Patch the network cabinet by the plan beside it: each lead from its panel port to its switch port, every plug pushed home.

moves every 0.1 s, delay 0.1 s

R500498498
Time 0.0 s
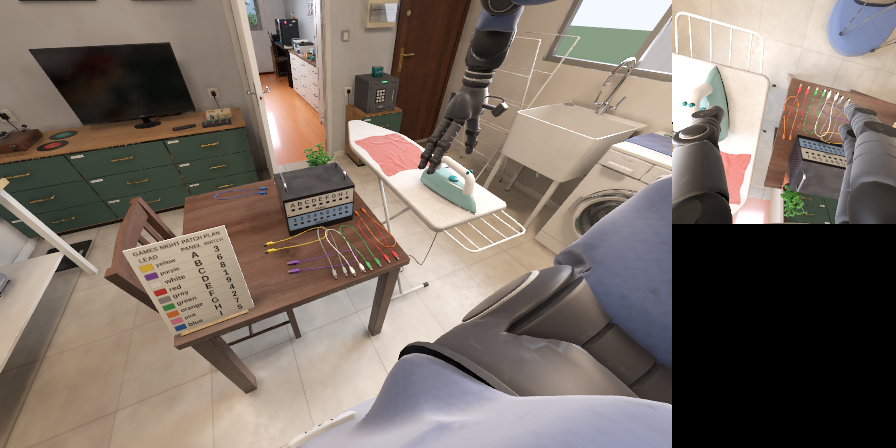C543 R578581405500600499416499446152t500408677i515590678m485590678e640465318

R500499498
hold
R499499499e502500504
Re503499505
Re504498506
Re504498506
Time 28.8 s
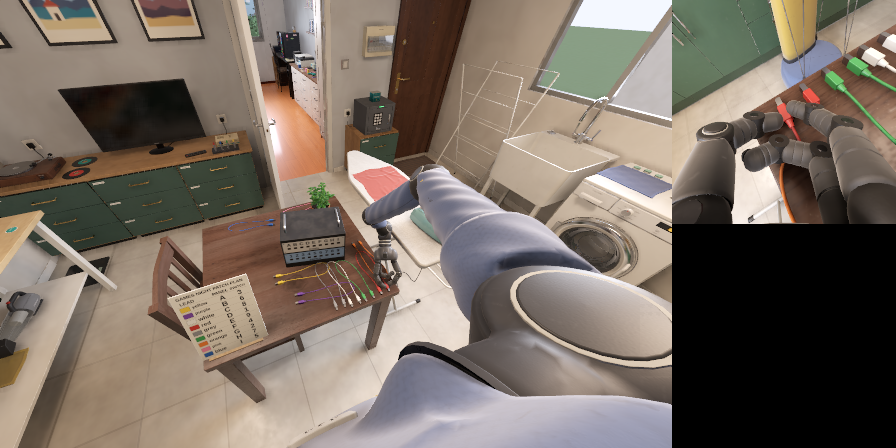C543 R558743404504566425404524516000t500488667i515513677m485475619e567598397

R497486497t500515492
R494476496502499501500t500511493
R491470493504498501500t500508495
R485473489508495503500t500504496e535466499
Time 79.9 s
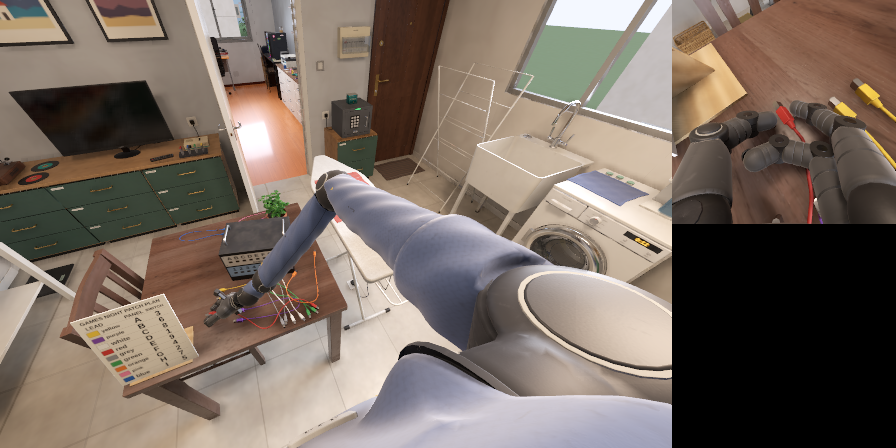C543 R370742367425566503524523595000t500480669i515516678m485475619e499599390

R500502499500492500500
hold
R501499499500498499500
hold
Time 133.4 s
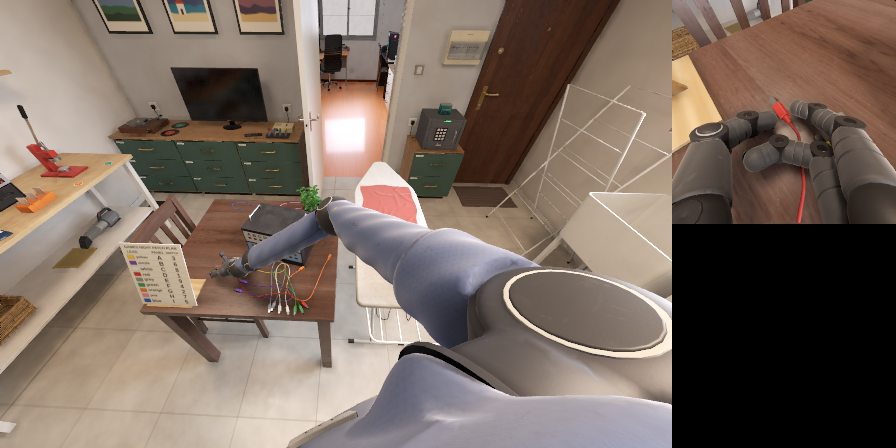C543 R358742426437562546566512574000t500480669i515517678m485475619e498617382

R495499499
R495499499
hold
hold
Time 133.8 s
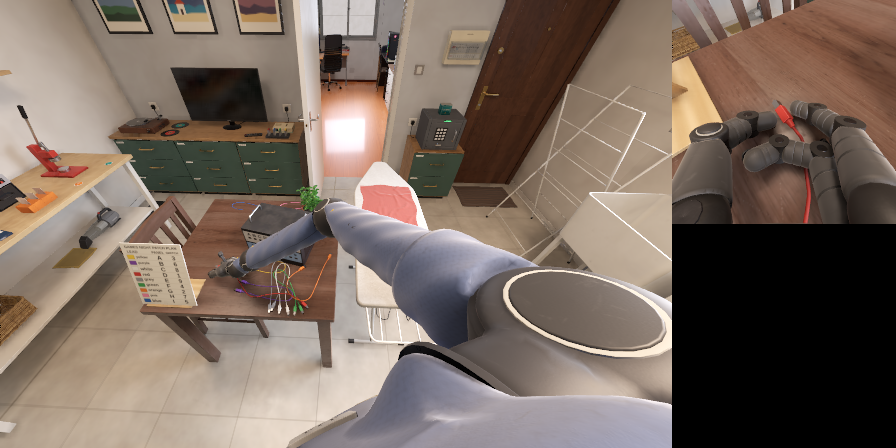C543 R356743426437562546566512574000t500480669i515517678m485475619e497617381

hold
hold
R498501500
R497503500
R498502499
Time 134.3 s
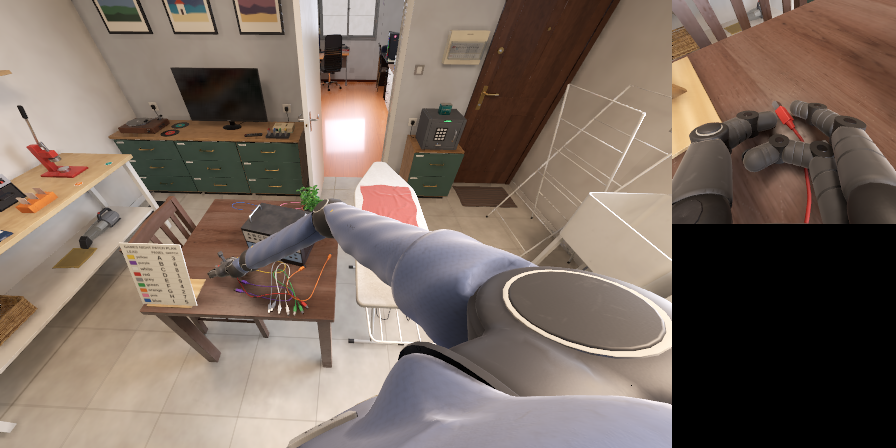C543 R355743427437562546566512574000t500481668i515517678m485475619e496618380

Rt500500498
Rt500500497
Rt500498497
Rt500499497
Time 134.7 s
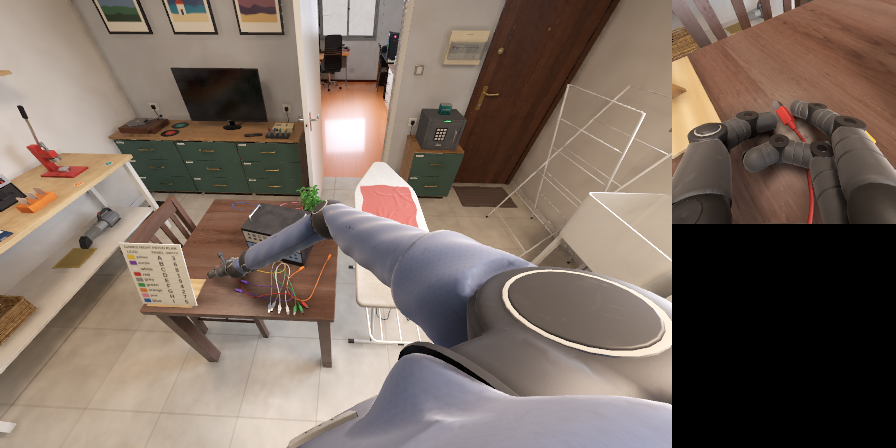C543 R355744427437562546566512574000t500480665i515517678m485475619e495618380

R500498499t500501497
R500496499t500504497
Rt500502501
Rt500500504
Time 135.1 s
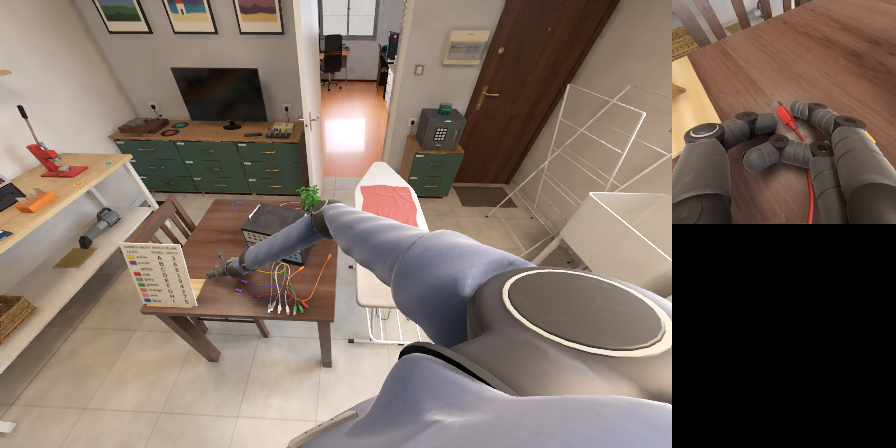C543 R355743427437562546566512574000t500482663i515517678m485475619e496618380

hold
Rt500499503
Rt500506502i500489497
Ri500483492
Ri500484493
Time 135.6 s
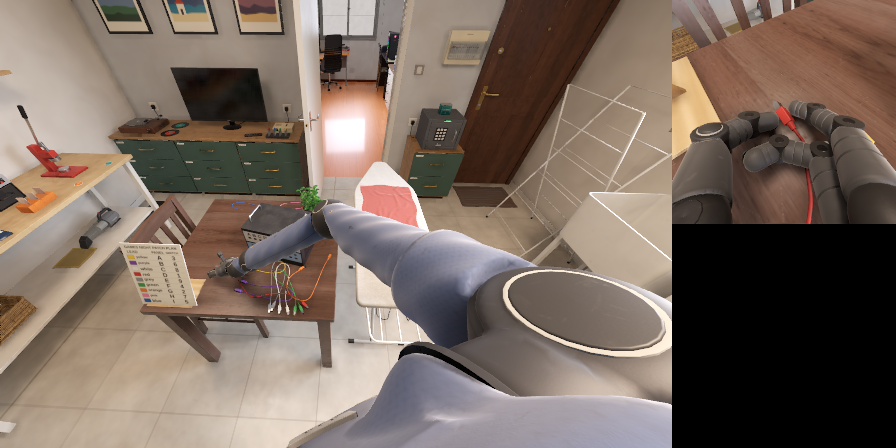C543 R355743427437562546566512574000t500484668i515510676m485475619e496618380

Rt500507498i500485492
Rt500511494i500483491
Rt500512494
Rt500513494
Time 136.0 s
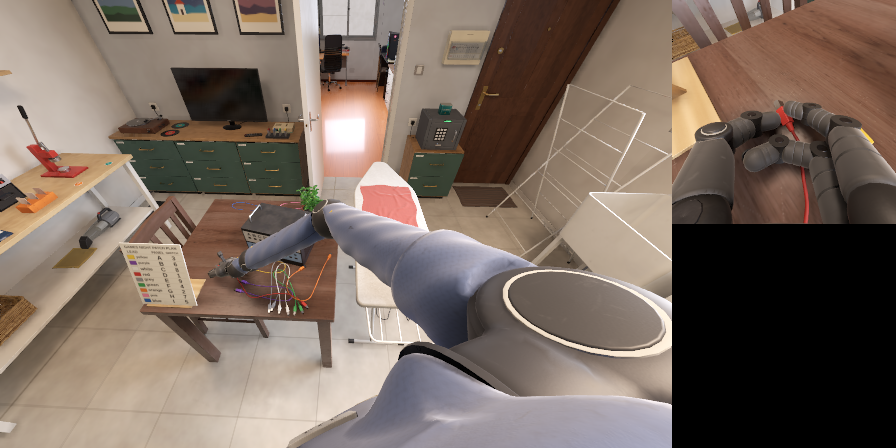C543 R355743427437562546566512574000t500485669i515509675m485475619e496618381

Rt500513493
Rt500514493
Rt500515493
hold
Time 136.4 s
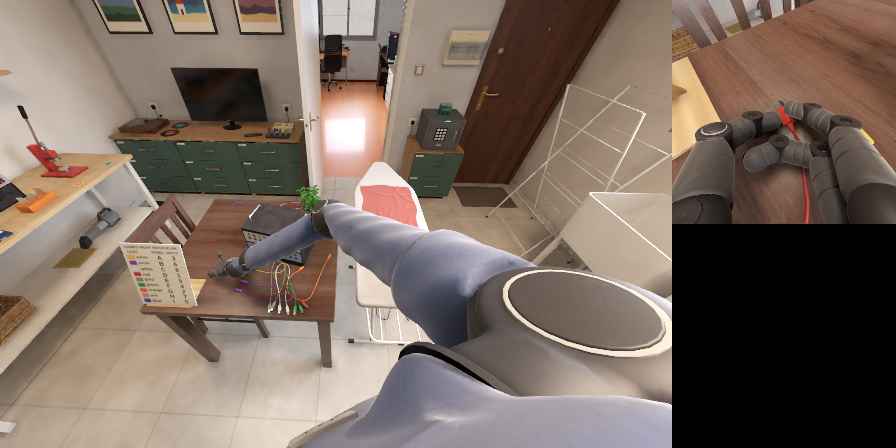C543 R355743427437562546566512574000t500486669i515509675m485475619e496618381

hold
R498491507497501500500
R497483515494503500500
R495481520492506500500
R493485519492509500500
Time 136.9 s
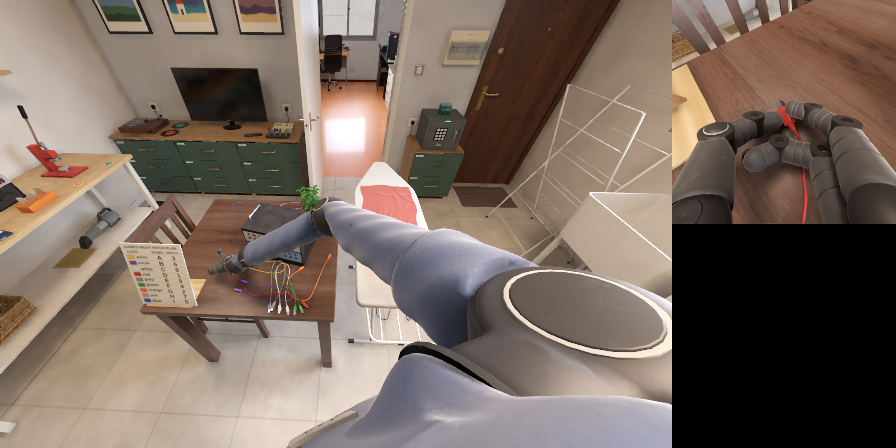C543 R355739431438565545568516571000t500487669i515510675m485475619e496615382

R491488519491513501500
R492491519491516502500
R493494519491518503500
R494495519491519504500
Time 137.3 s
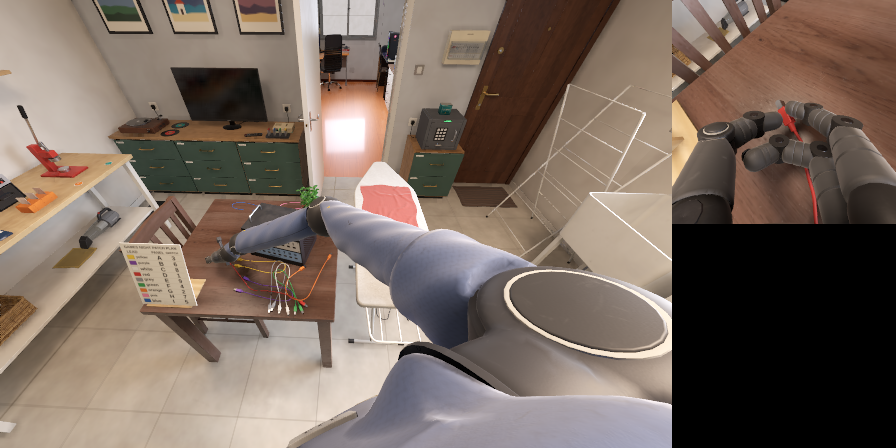C543 R351735440445569547580526554000t500487669i515510675m485475619e489616378

R498496517491520505500
R501496514492520505500
R503497510493521506500
R503498505495522507500
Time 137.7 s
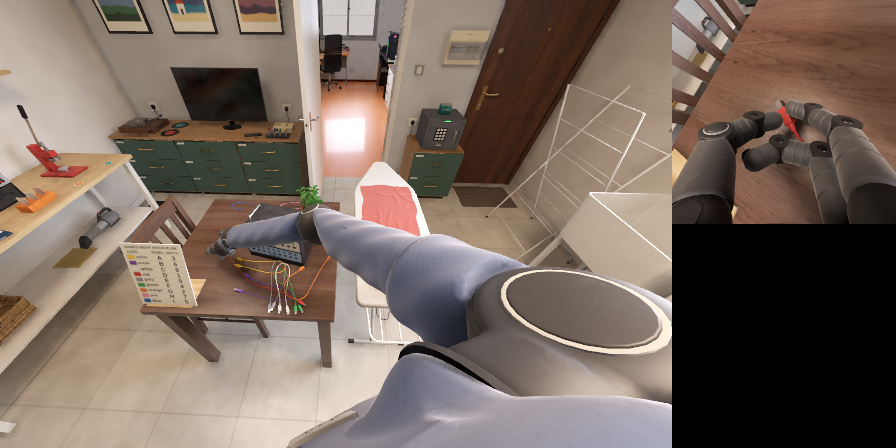C543 R351735448455572552589538525000t500487669i515510675m485475619e484620373

R503498503496523507500
R504498503496523507500
R505499503496523508500
R506499502497523509500
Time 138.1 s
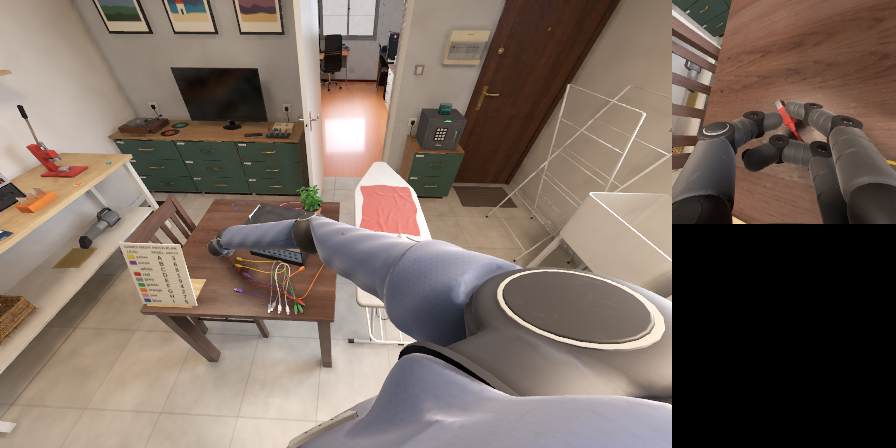C543 R353735450465572559587548492000t500487669i515510675m485475619e481625368

R507498502499522509500
R507498502499522508500
R507498502500522509500
R507499501500523509500
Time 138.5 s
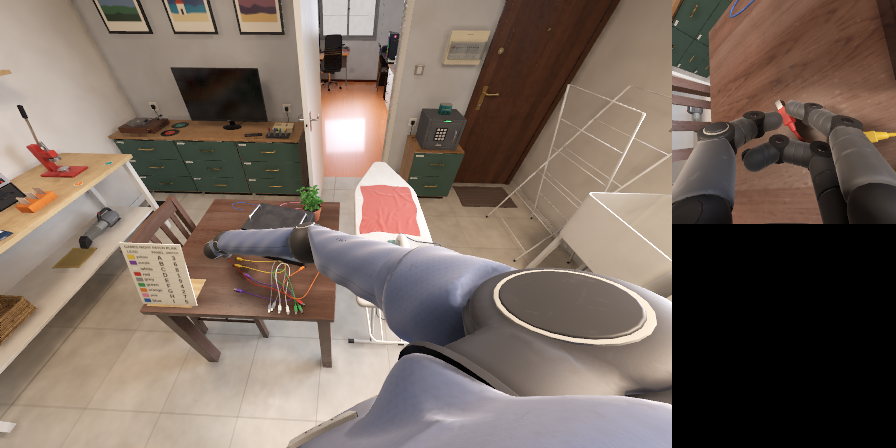C543 R355734452476571566572558463000t500487669i515510675m485475619e478629363

R508500502501522508500
R506498501502520508500
R505499500502513505500
R502498499502506502500
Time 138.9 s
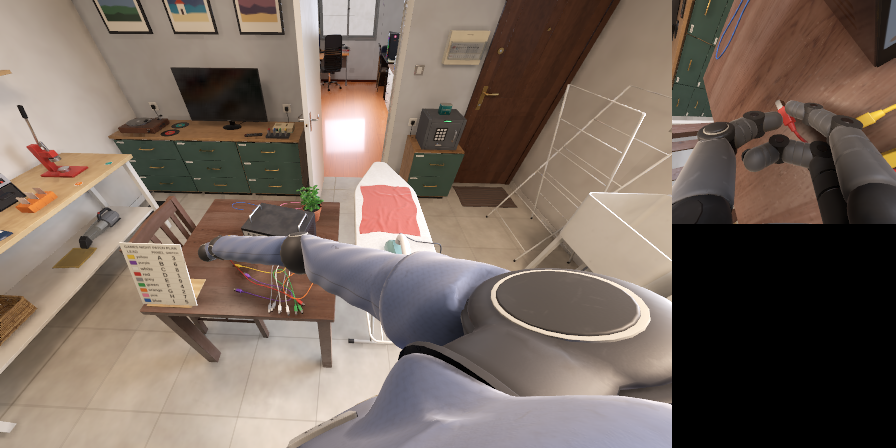C543 R359735454489569572551566445000t500487669i515510675m485475619e473631357

hold
hold
hold
hold
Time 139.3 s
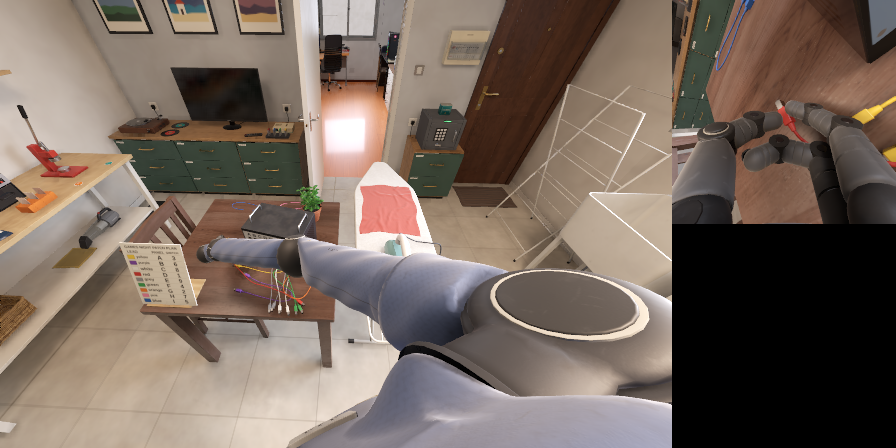C543 R359735454490568573549567444000t500487669i515510675m485475619e472631357

hold
R500497498
hold
hold
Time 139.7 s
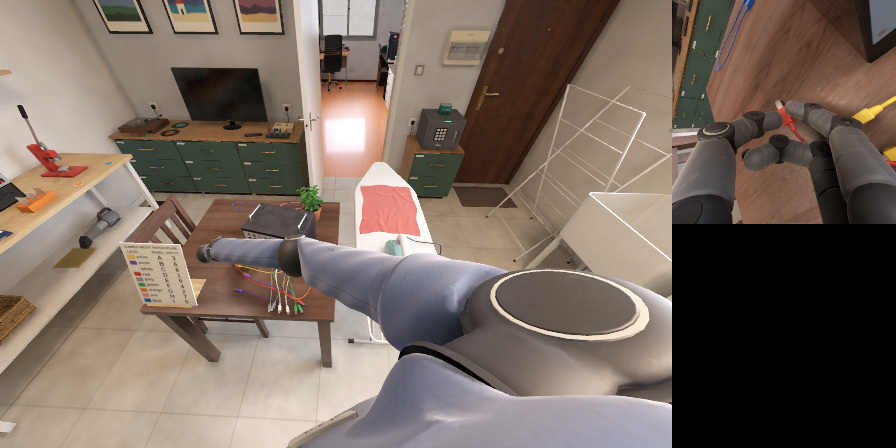C543 R359734454490567573549567445000t500487669i515510675m485475619e472631357

hold
hold
hold
hold
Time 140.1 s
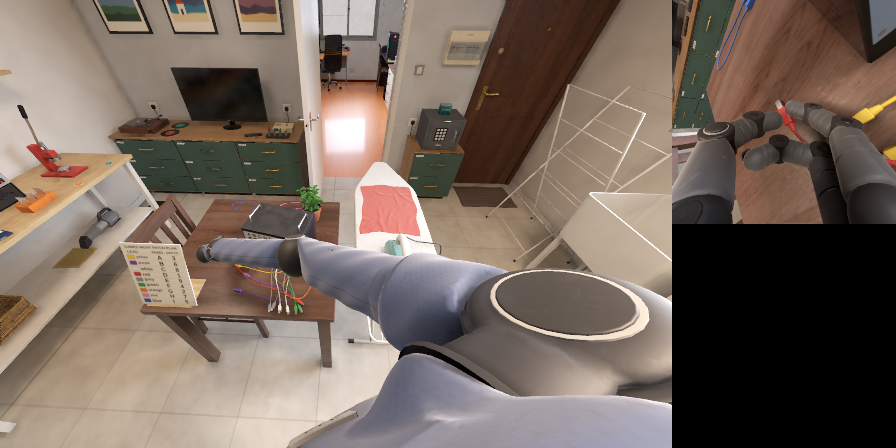C543 R359734454490567573549567445000t500487669i515510675m485475619e472631357

hold
hold
hold
hold
hold
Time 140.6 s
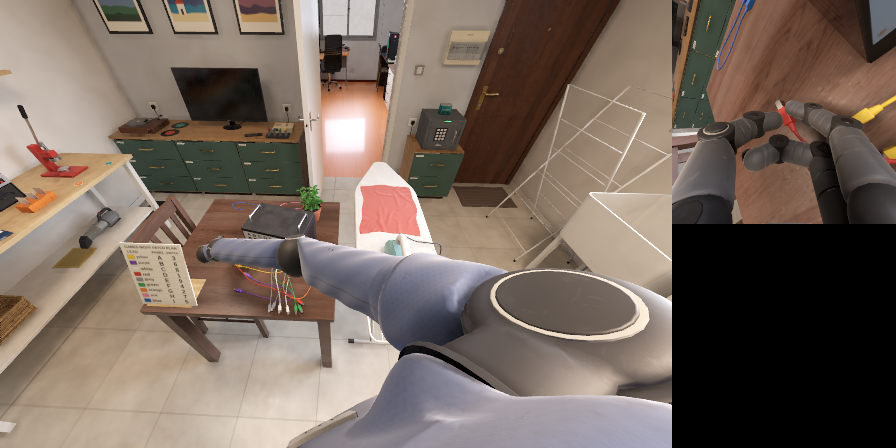C543 R359734454490567573549567445000t500487669i515510675m485475619e472631357

hold
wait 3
R501498498
R502498497 B502500500
R502498496 B503500500
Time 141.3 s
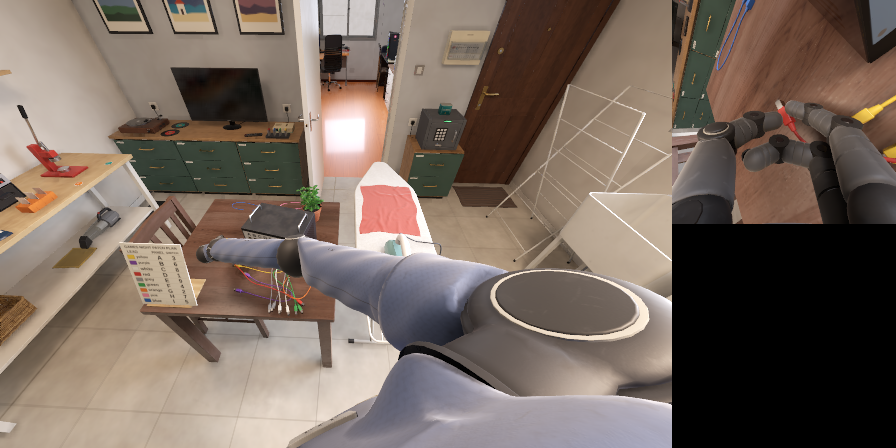C543 R359734454490567573549567445000t500487669i515510675m485475619e473632357

hold
hold
hold
hold
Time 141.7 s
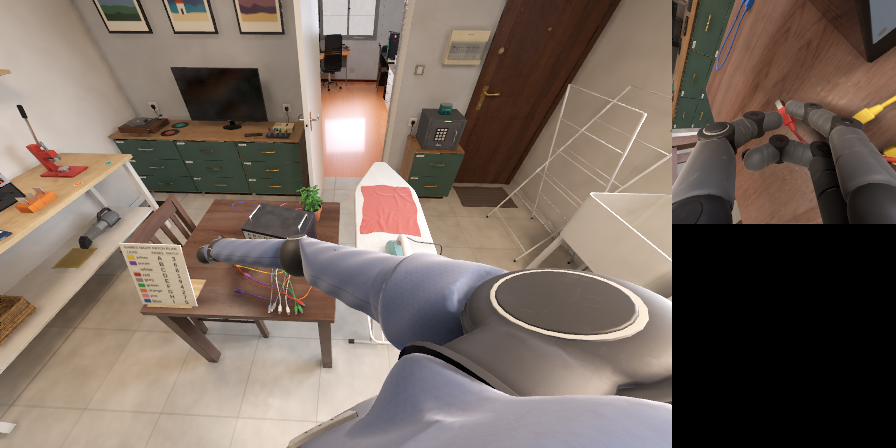C543 R360734453490568573549567445000t500487669i515510675m485475619e474632357

hold
hold
hold
R499498498499493496500
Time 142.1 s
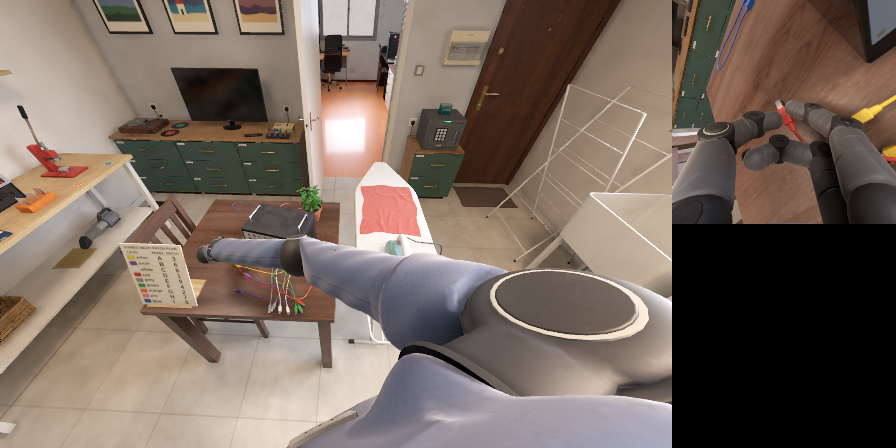C543 R360734453490567573549567445000t500487669i515510675m485475619e473632357

R498499498498485493500
R498500500497482492500
R497501499497482491500
R497500499498482491500
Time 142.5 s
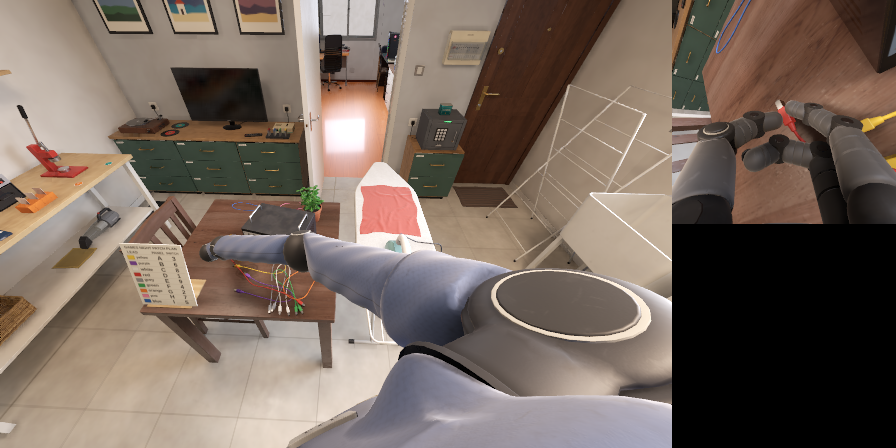C543 R358735453483571569565560454000t500487669i515510675m485475619e476629362

R497500498499482491500
R497501498500483490500
R497501498502484488500
R496501499504485487500
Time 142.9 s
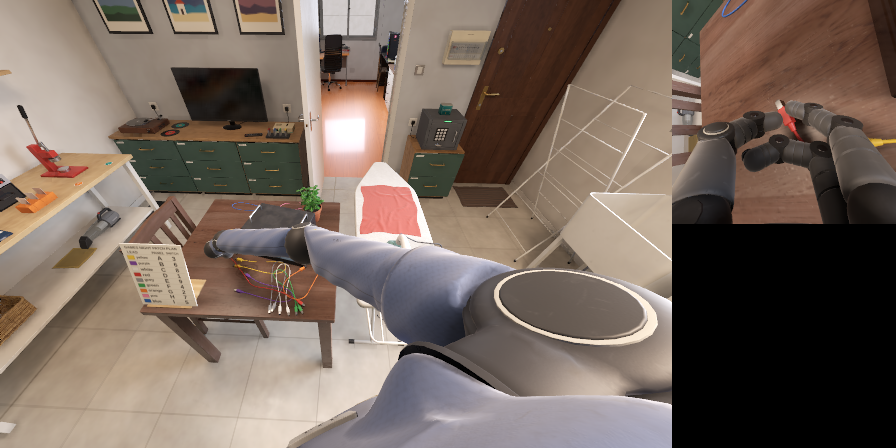C543 R357737453477574563583549473000t500487669i515510675m485475619e475625364

R496502498506485487500
R497503498507486488500
R497502499507487488500
R496502498508487488500
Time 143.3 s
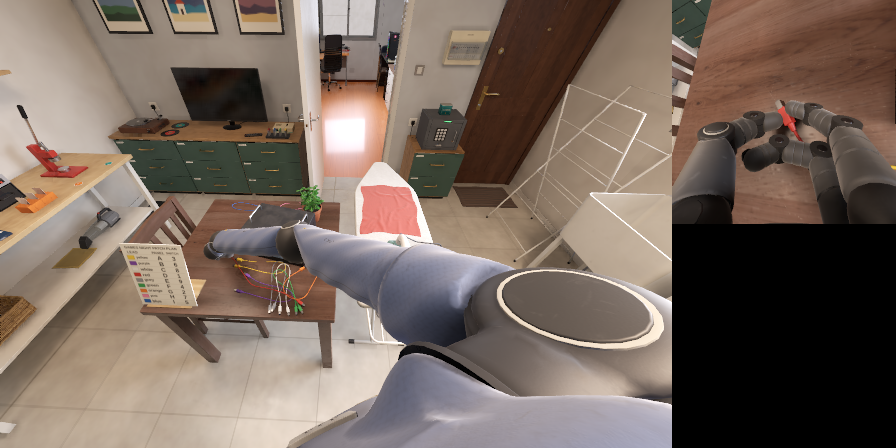C543 R356739453476572565594534496000t500487669i515510675m485475619e469623361

R497503498508488490500
R499502497505492494500
R500499498502497497500
hold
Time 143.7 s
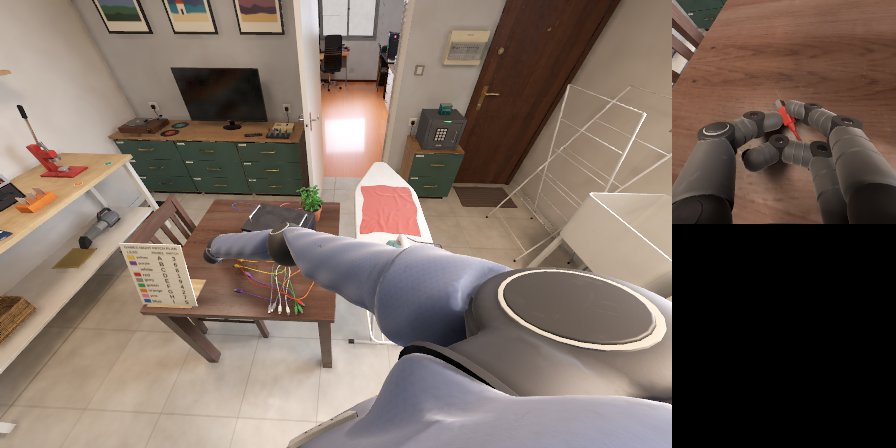C543 R354740453475569568597522513000t500487669i515510675m485475619e467622359

hold
hold
hold
R501500498
R501503498
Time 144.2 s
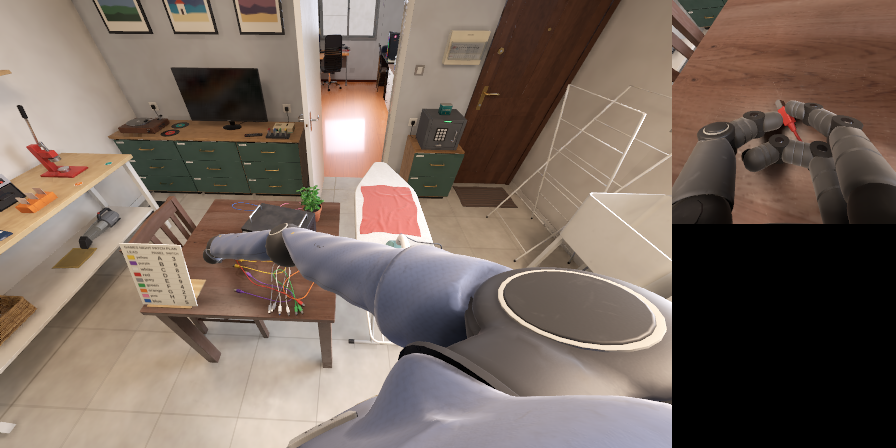C543 R354741453476569568597522513000t500487669i515510675m485475619e466623358

R501504497
R501503497
R501501498
hold
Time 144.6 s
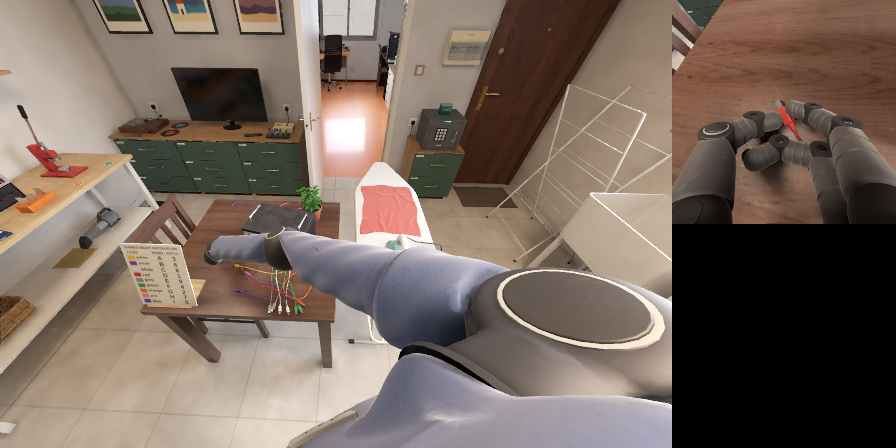C543 R354743453476569568597522513000t500487669i515510675m485475619e464624356

hold
Rt500489500i500505499
Rt500487501i500509500
Rt500489499i500511500
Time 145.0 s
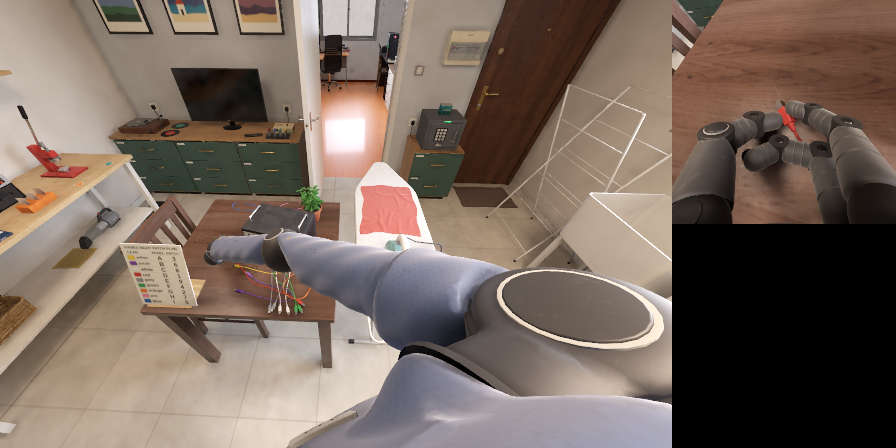C543 R354743454476569568597522513000t500484668i515511674m485475619e463624355

Rt500490498i500514502
Rt500490498i500506502
Rt500493500i500503504
Rt500499502i500498503
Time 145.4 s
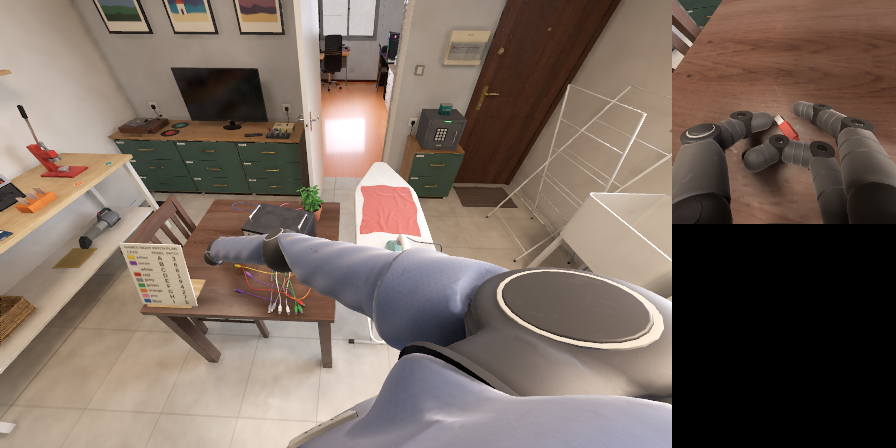C543 R354743453476569568597522513005t500470667i515521675m485475619e464624356

Ri500497502
Rt500503502i500499502
Ri500501502
Ri500504502
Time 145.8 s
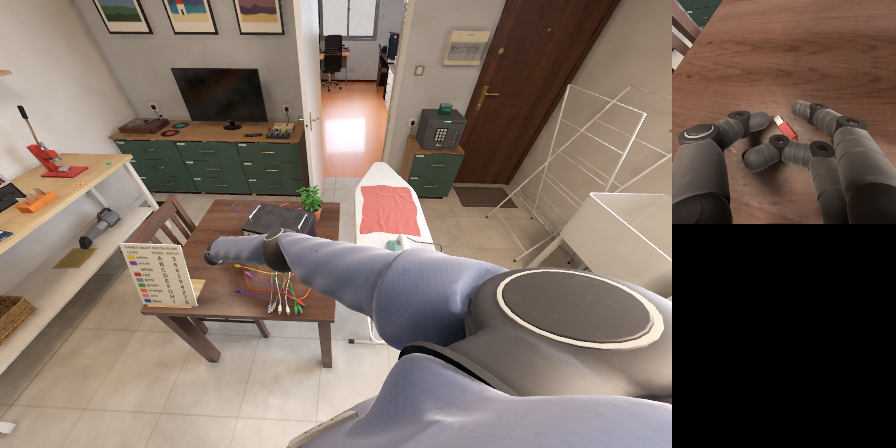C543 R354743453476569568597522513002t500471669i515518678m485475619e463624356

Rt500500501i500507501
R501497498i500509500
R501488498i500510499
R501477499i500510499
R500471499i500501500
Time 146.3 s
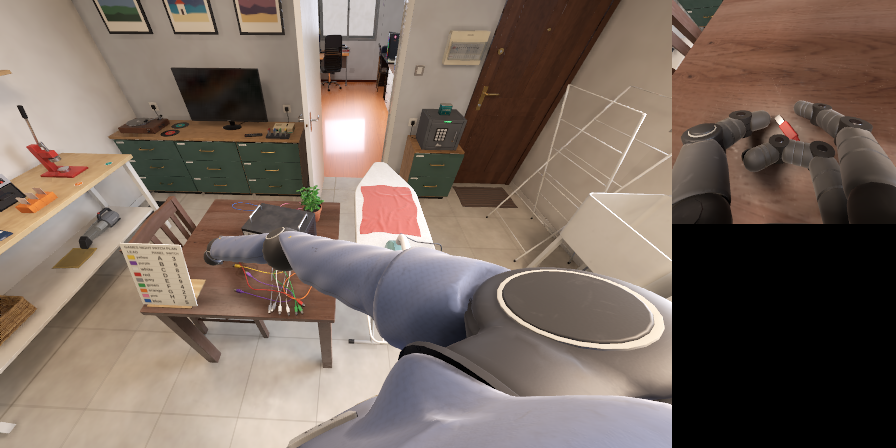C543 R354740453476569568597521513007t500471670i515526677m485475619e468621361

R500473498500499500500t500501499i500495500
R499481498i500493501
R500491498500500500500
Rt500501500
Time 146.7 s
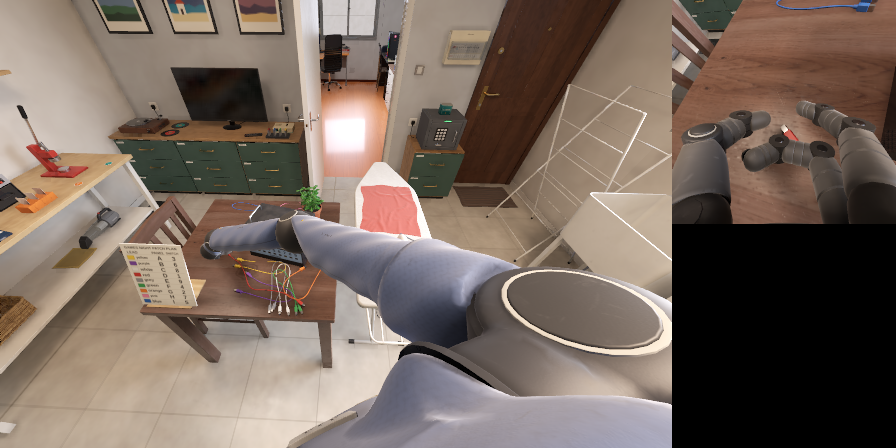C543 R354732453475569568597522513004t500472669i515523677m485475619e472617367

hold
R500498499
hold
hold
hold
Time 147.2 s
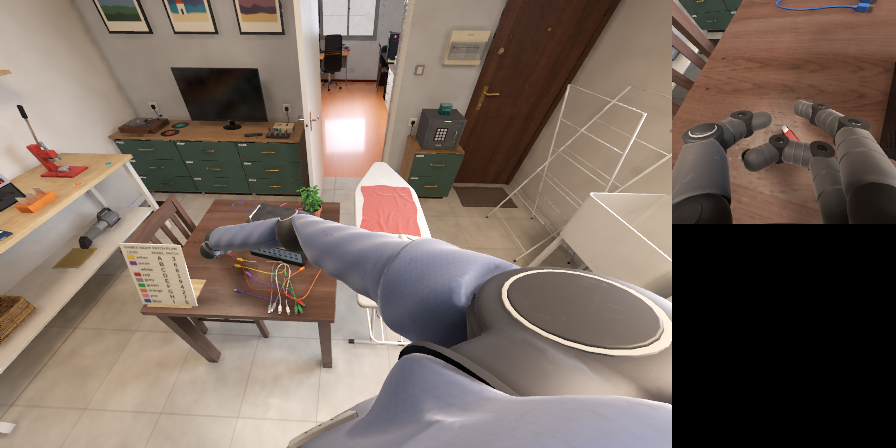C543 R354732453475569568597522513003t500473669i515521678m485475619e472617367

Rt500507499i500495500
hold
hold
hold
hold
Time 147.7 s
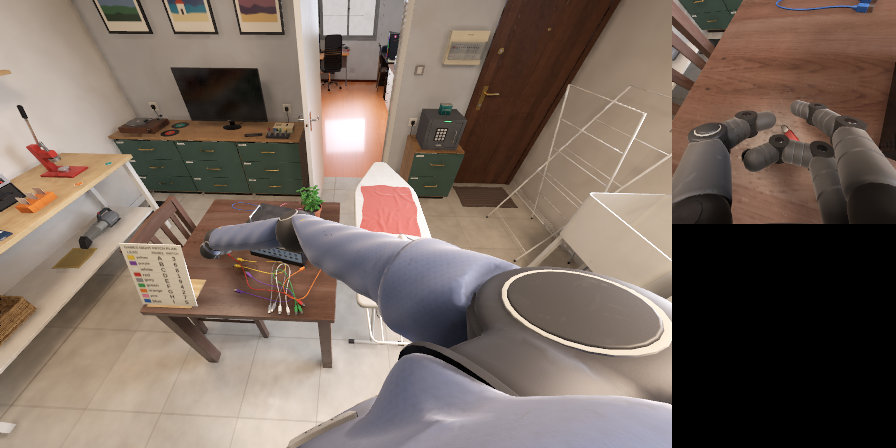C543 R354732453475569568597522513000t500479668i515516678m485475619e472617367

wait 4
R506493489501496500500
R513487480503492501500e539496528
R518490478503492501500
R516503480502493501500
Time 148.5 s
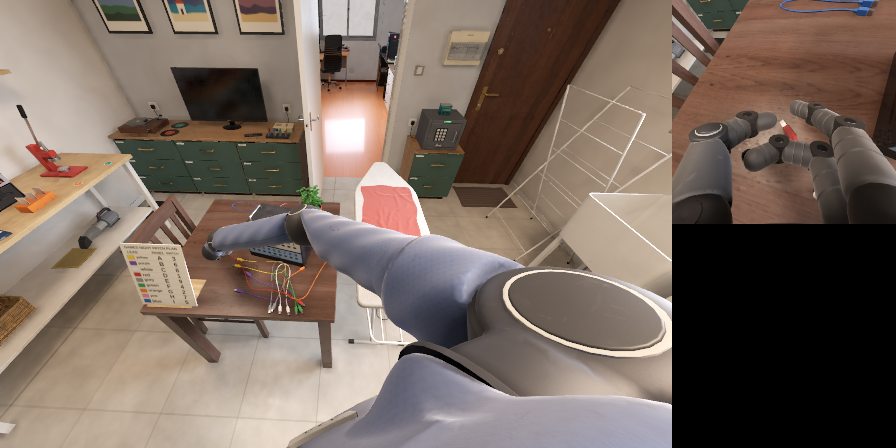C543 R358729448470567568595522520000t500479668i515516678m485475619e486615377

R509510484501495500500
R504508491501497500500
R500502495
hold
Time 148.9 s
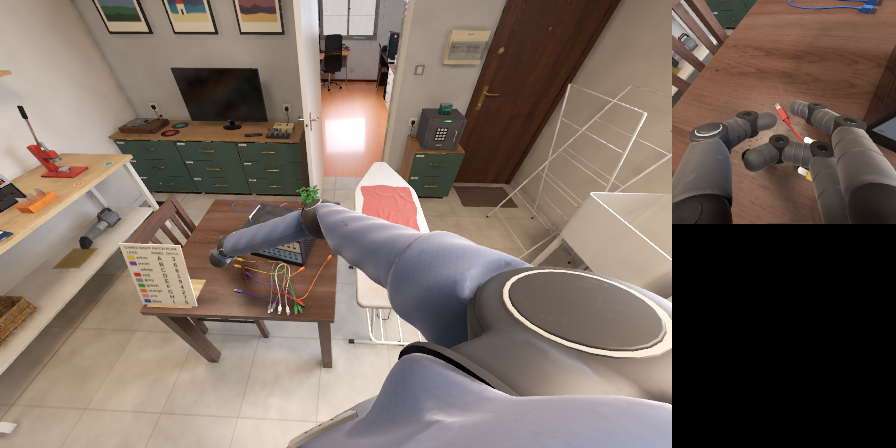C543 R361732443466566567594522526000t500479668i515516678m485475619e489616378

hold
hold
hold
hold
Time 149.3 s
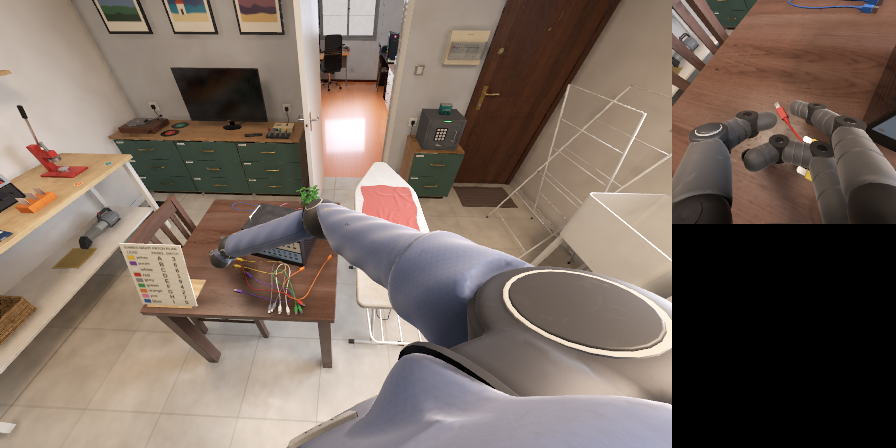C543 R361732443466566567594522526000t500479668i515516678m485475619e489616378

hold
hold
R500499499
hold
R500499499
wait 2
R494513503504503499500
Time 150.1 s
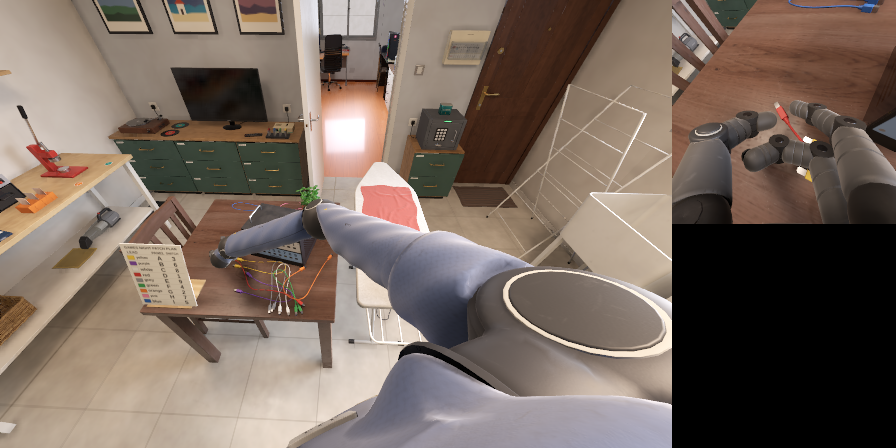C543 R361732443466566567594522526000t500479668i515516678m485475619e489616378

R489525508507505498500
R490524503505504498500
R497513501503502500500
R499505502
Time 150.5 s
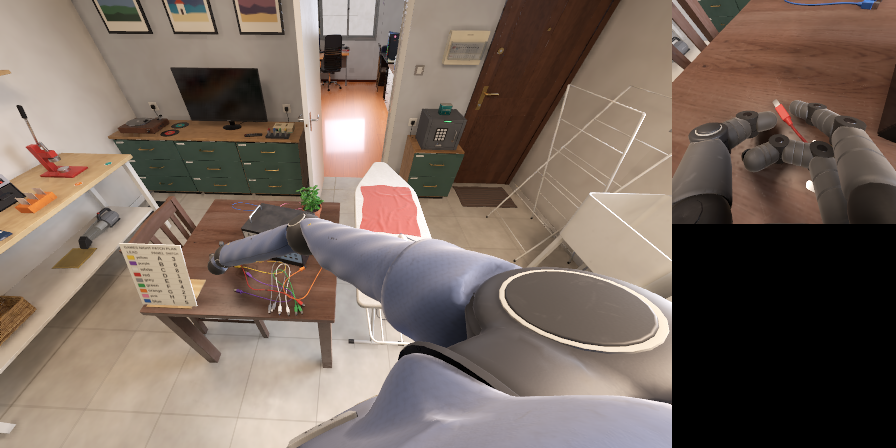C543 R358742446470562573596519523000t500479668i515516678m485475619e479623368

R497501504
R496499503
hold
R498499499
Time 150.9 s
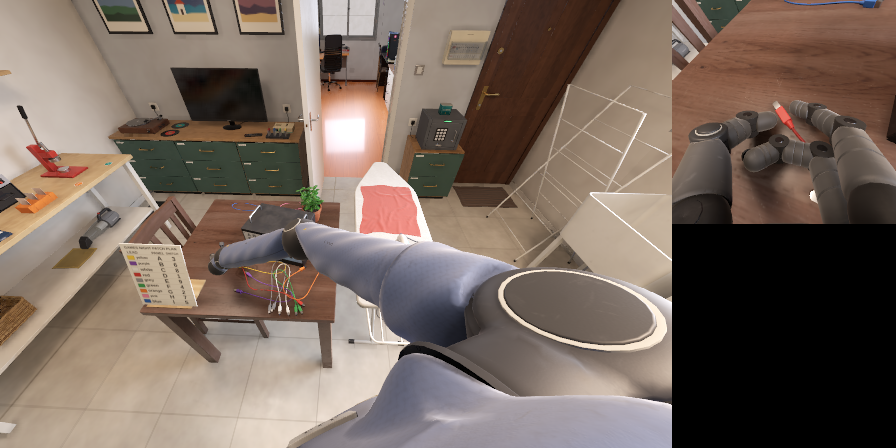C543 R357742447470561573595519523000t500479668i515516678m485475619e475624365

hold
hold
hold
hold
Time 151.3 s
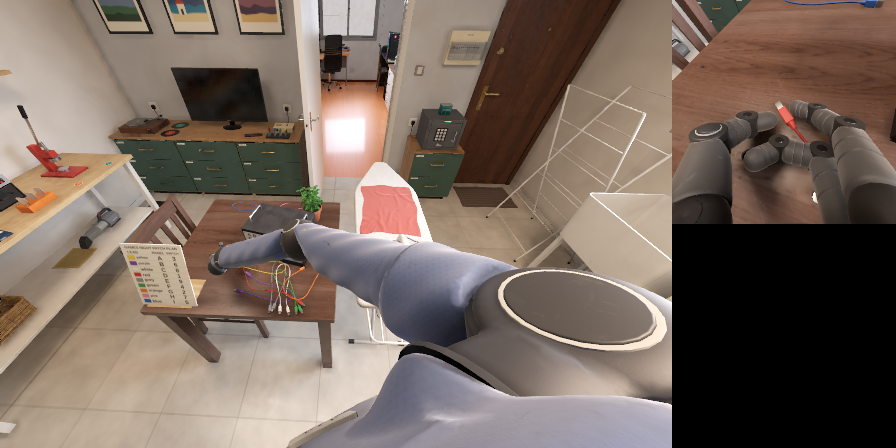C543 R356742447470561573595519523000t500479668i515516678m485475619e475624365

hold
R501498499
hold
hold
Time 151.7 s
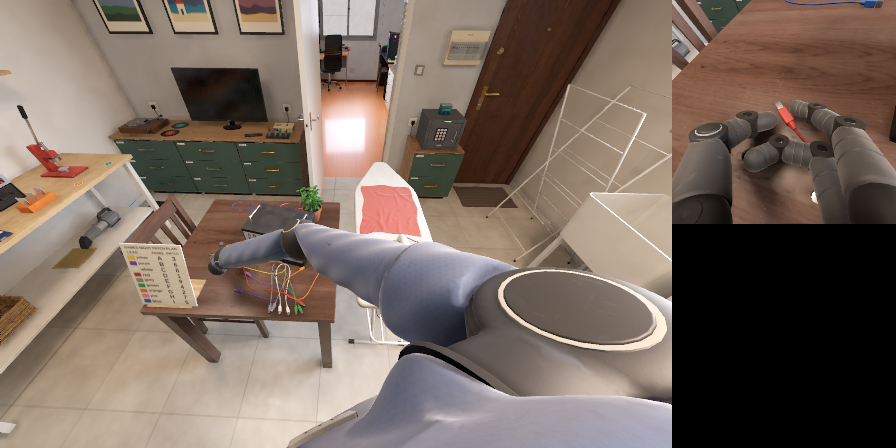C543 R357742448470561573595519523000t500479668i515516678m485475619e475624365

R500498498
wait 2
R501500499500502499500
R501502499500503499500
R500502498
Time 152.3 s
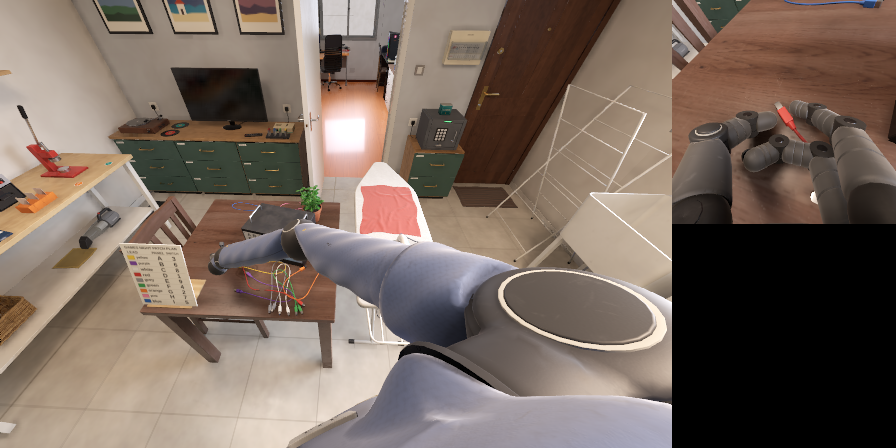C543 R357743447472562573596519521000t500479668i515516678m485475619e473624363

R501499499500501500500
R501499499t500503497
hold
hold
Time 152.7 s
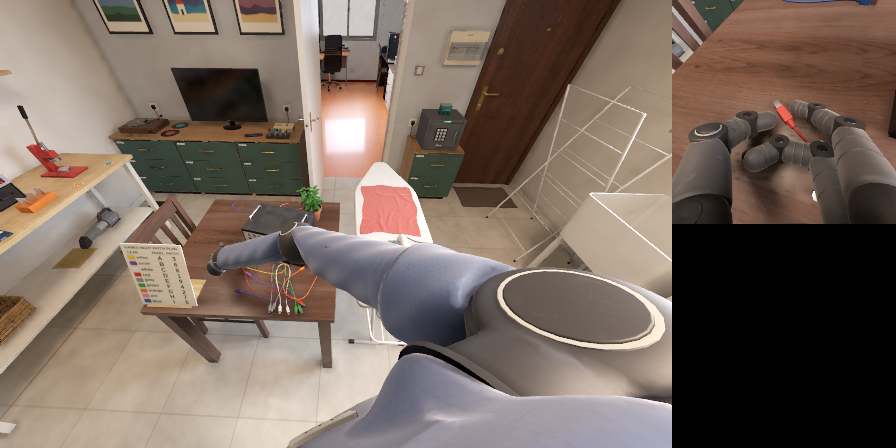C543 R357744448473562574596519520000t500480667i515516678m485475619e473625363

Rt500502497
R500496498t500501497
Rt500500498
Rt500498502
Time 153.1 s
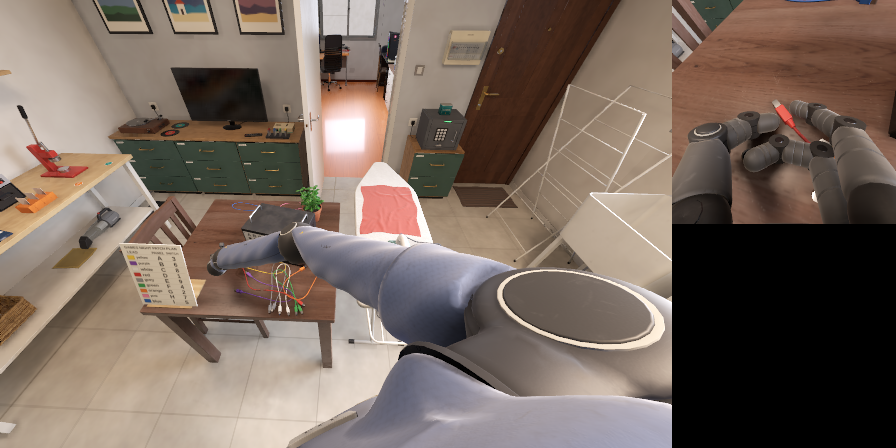C543 R357743447473562574596519520000t500483663i515516678m485475619e474624363

Rt500498504
R500498499t500498504
Rt500504502i500494500
Rt500507501i500483492
Rt500506501i500484493
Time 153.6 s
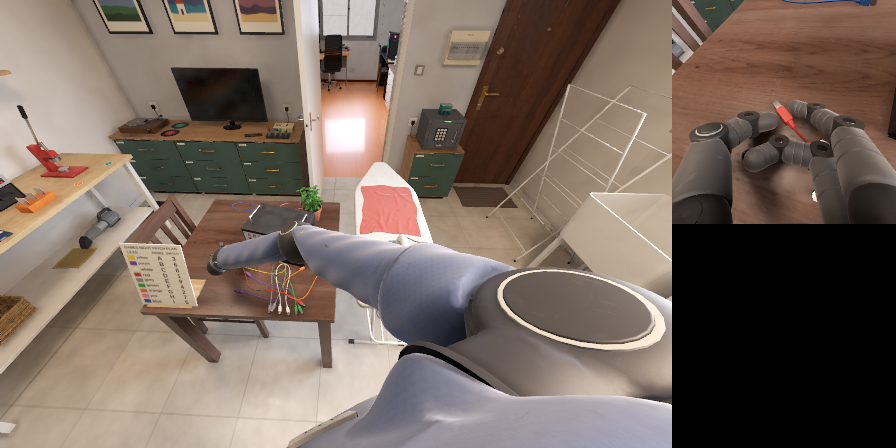C543 R357743447473562574596519520000t500484668i515511677m485475619e473624363

Rt500505500i500486493
Rt500509496i500483491
Rt500512494
hold
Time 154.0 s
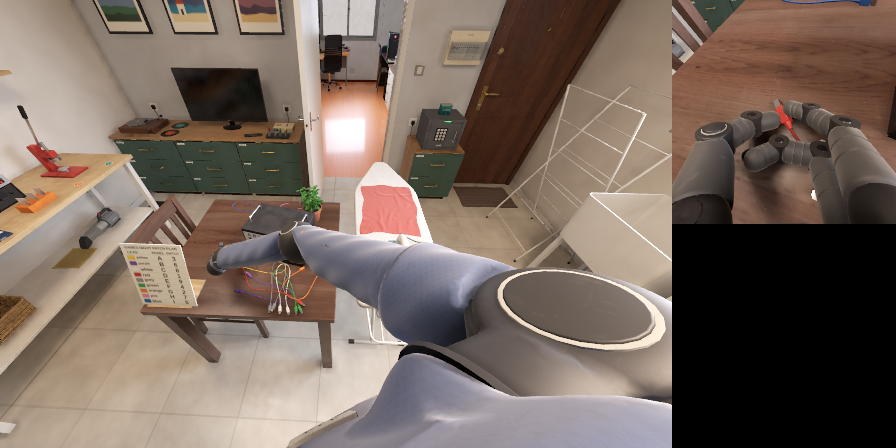C543 R357743447473562574596519520000t500484669i515508675m485475619e473624363

Rt500513493
Rt500514493
hold
hold
